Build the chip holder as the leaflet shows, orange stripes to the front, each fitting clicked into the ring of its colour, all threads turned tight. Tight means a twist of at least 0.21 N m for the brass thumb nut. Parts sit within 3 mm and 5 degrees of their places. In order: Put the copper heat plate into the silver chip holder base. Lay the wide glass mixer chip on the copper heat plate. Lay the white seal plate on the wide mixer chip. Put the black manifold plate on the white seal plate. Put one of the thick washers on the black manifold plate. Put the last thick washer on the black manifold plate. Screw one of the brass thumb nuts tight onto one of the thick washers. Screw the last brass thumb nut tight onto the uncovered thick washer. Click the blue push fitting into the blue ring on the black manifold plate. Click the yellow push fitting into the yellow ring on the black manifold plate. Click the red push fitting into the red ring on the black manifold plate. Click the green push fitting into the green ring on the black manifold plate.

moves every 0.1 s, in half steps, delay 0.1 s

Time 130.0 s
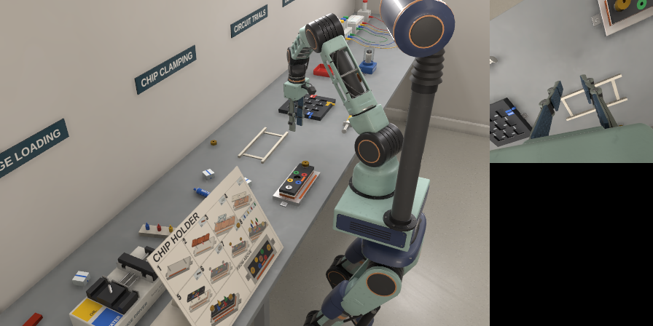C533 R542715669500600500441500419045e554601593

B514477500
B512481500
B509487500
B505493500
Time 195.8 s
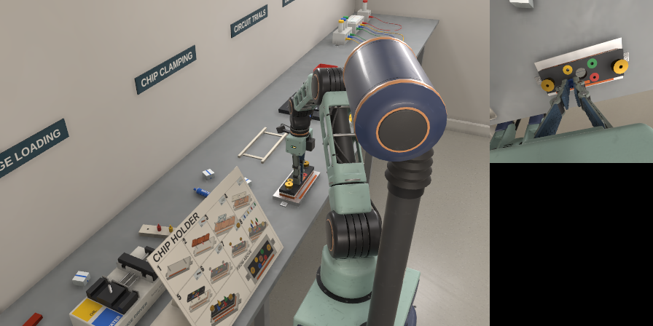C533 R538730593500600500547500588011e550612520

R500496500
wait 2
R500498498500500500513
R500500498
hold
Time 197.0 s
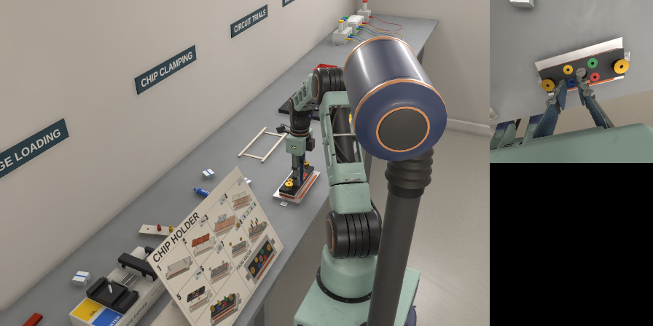C533 R538730593500600500547500588024e550612521

R492440499500500500504
R463436491
R430452484
R408476482
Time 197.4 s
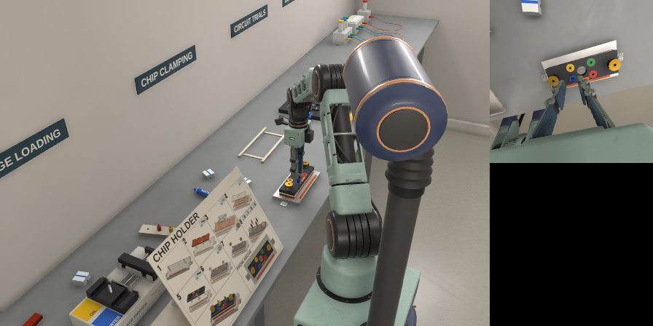C533 R535720592499600501547500588028e548607517

R402492478
R400500479
R398500479
R400500477
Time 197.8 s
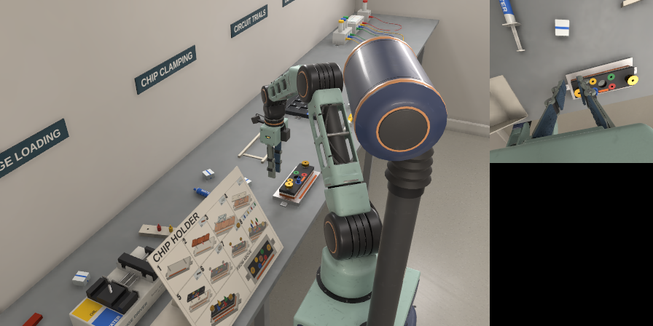C533 R517717588500600500547500588028e539606514

R399502473
R401502471500500500500
R403500466
R404500460
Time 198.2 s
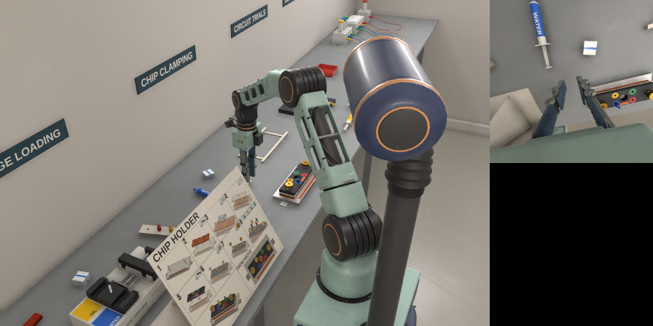C533 R492717582500600500548500588028e529608513

R406500456
R409500452
R411500448500500500500
R415500441
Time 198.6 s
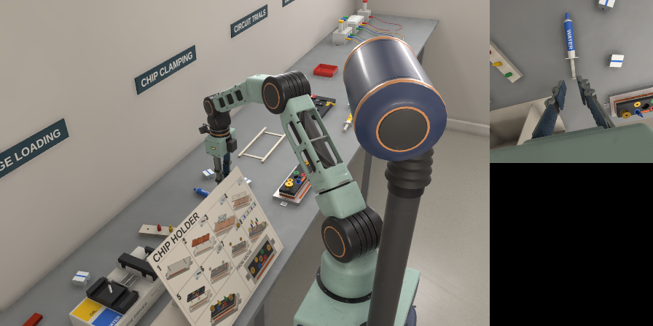C533 R474717574500600500547500588028e519610509

R418502437
R420500435
R420500435
R422500433
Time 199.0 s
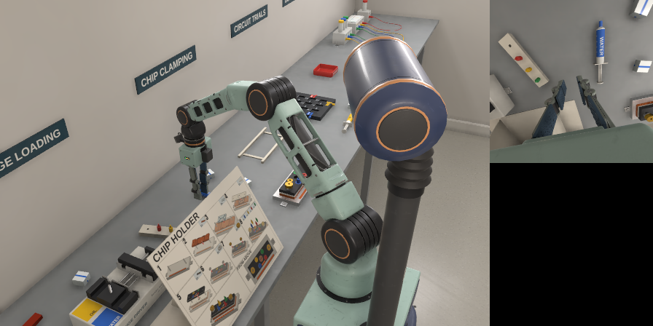C533 R453717559500600500548500588028e510611504

R422502435
R426516436
R435532445
R457544466
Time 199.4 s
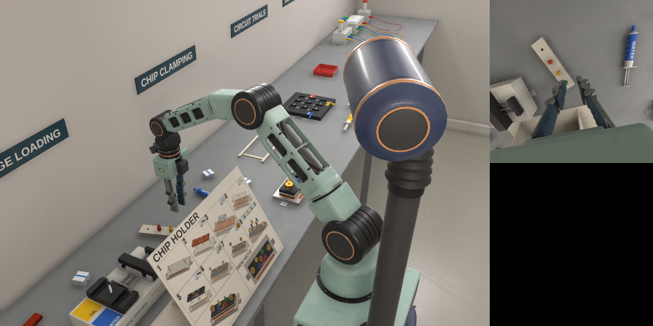C533 R436718545500600500548500588028e501613498

R480548484
R498532496
R500510500
R500500500
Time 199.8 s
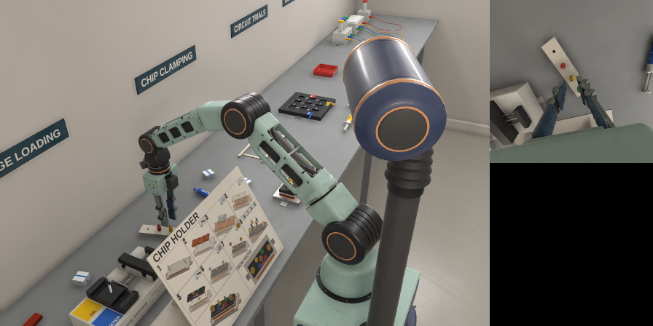C533 R430727540500600500548500588028e496618497

hold
R500504502
R502516502e501508510
R502532502
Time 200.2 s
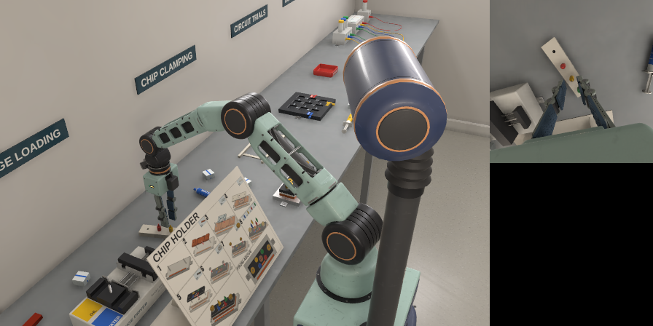C533 R430727540500600500548500588028e496618498

R502536502
R500530498
R500526498
R500524500
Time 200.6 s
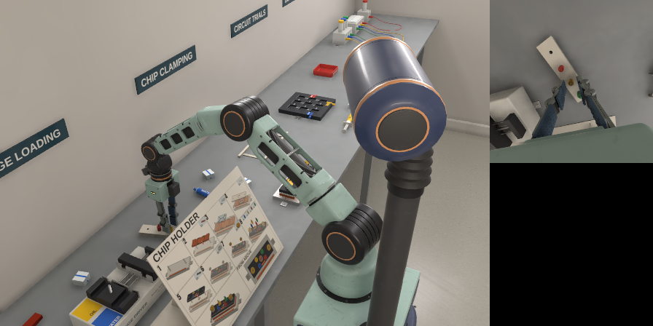C533 R430734540500600500548500588028e495621500

R500514500
hold
hold
R500506500500500500490
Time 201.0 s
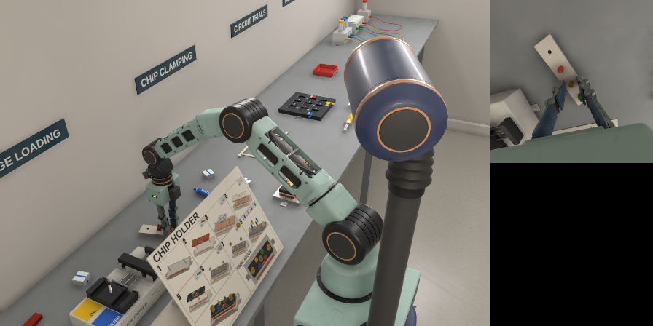C533 R430736540500600500548500588028e495622500

R500506500500500500490
R500506500500500498490
R500504500500500498479
hold
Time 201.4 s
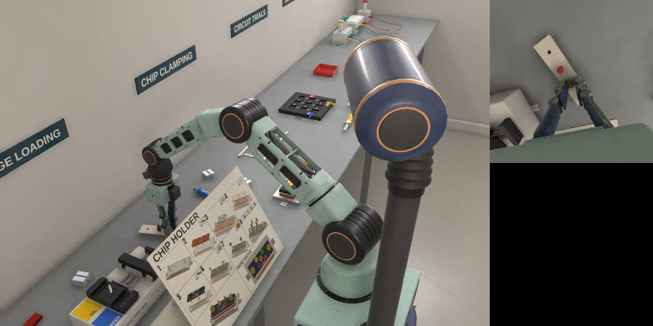C533 R430736540500600500548500588018e495622500

hold
hold
hold
hold
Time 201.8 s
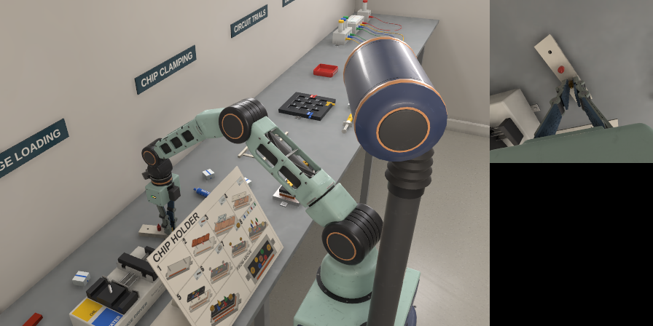C533 R430737540500600500547500588011e495622500

hold
R502470502
R504436502
R513410507
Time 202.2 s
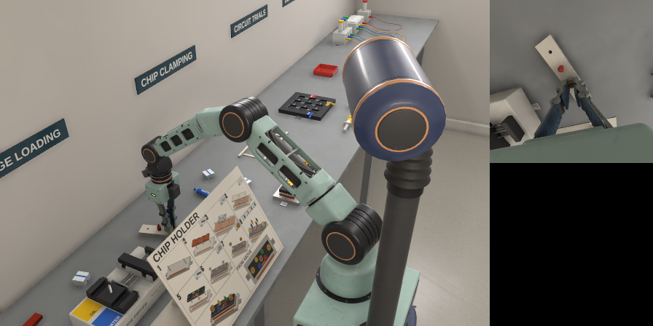C533 R430732540500600500547500588011e495621500

R525406516
R547414528
R565428536
R580446545
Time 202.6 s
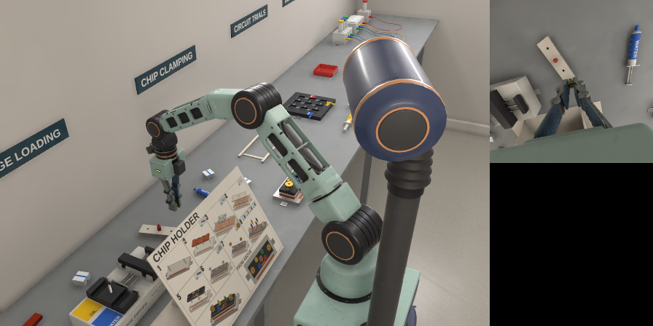C533 R436716543500600501548500588011e503611497

R585460549
R587468549
R589468548
R591474552
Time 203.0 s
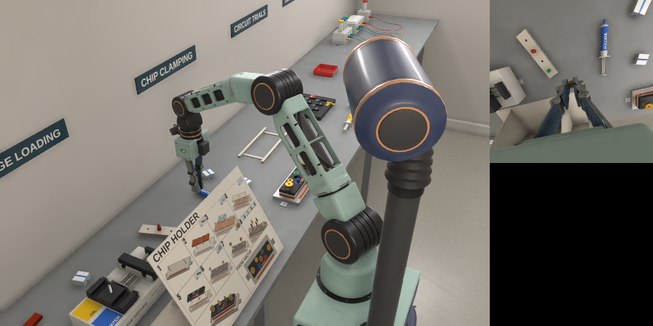C533 R456705555500600500547500588011e514604498

R593482552
R593494552
R593502552
R591510552
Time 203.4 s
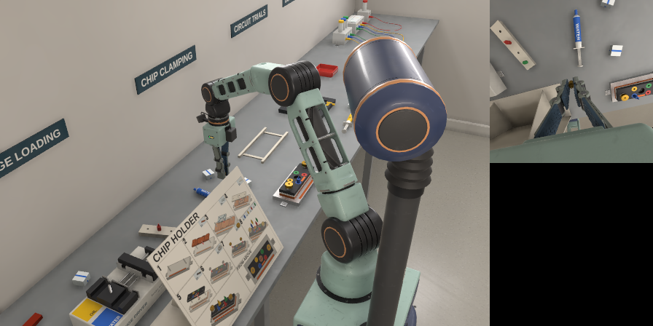C533 R477702566500600500547500588011e524600500

R591516552
R591522552
R589524550500500500500
R589524550
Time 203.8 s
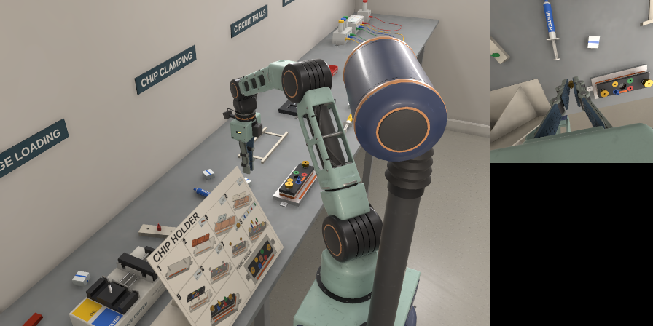C533 R496705578500600500547500588011e532600505

R591522550
R591524552
R589524552
R587530549
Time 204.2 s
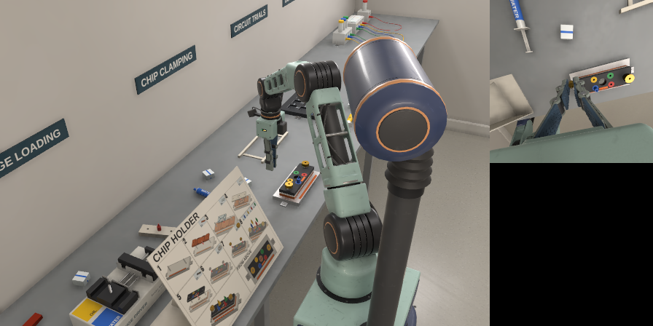C533 R516711589500600500547500588011e539604511

R582536545
R555546531
R523550514
R504532504
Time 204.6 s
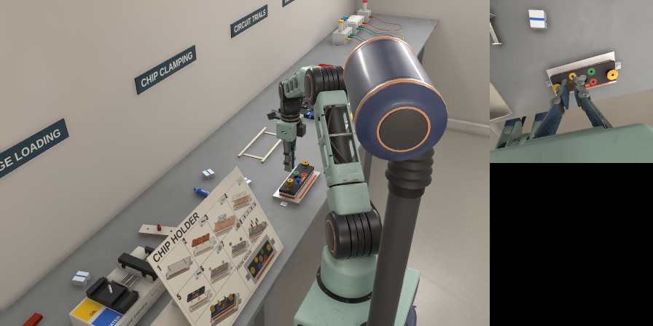C533 R530718597500600500547500588011e545610519

R500510500
hold
R500500500
hold
hold
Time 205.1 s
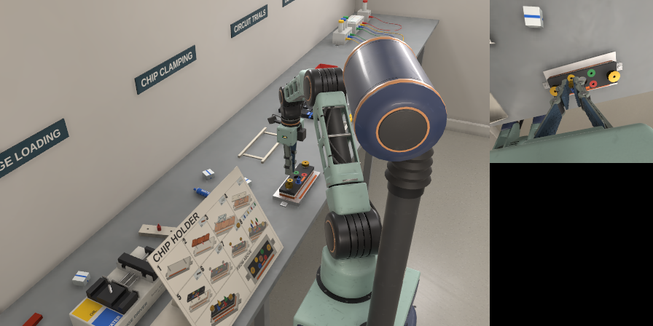C533 R531722597500600500547499588011e545612520

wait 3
R500512498
R500522498498500502500
R500520500
R500514502500500500500
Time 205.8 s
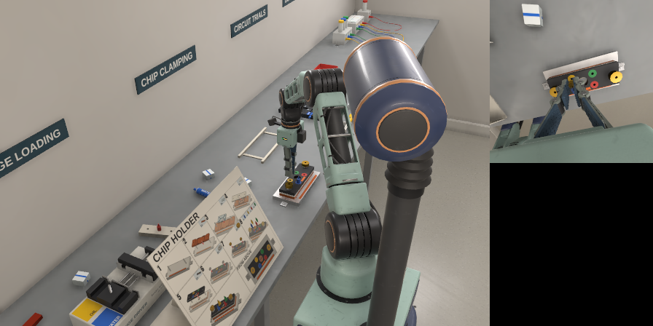C533 R531724597500600500547500588011e545613521

R500510500
R500512498
R500516500
R500518500
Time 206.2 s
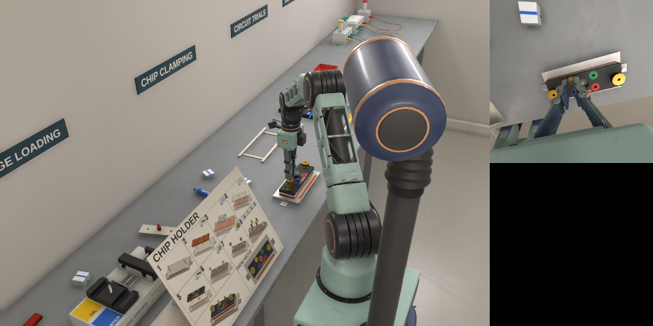C533 R531727597500600500547500588011e545614522

R500512500
hold
R500502500
hold
